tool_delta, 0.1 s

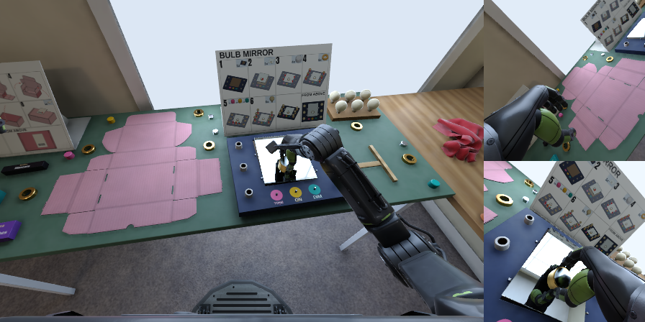R 147 521 410, -1 100 0, -8 0 100, 39, tips 15 20 124, 24 74 126, 8 75 125, -10 43 56, -22 42 51. L -481 269 265, 1 100 1, -19 1 -98, 45, tips 15 -17 124, 21 -77 125, 4 -77 125, -12 -78 122, -27 -80 109. Base. Head 0 52. Camera 578, 0 79 62, 100 0 0

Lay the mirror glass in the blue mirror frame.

R500500500499499500485t507547479i497473492m498475490r500500500l500500500 L500500500500500500501t500500500i500500500m500500500r500500500l500500500
